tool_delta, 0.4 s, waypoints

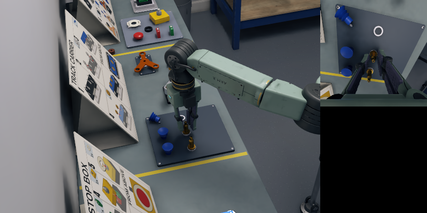R 3 882 927, 0 100 0, 93 0 38, 22. Camera 923, -5 66 75, 100 8 0

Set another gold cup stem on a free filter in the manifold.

R500500502500500500478
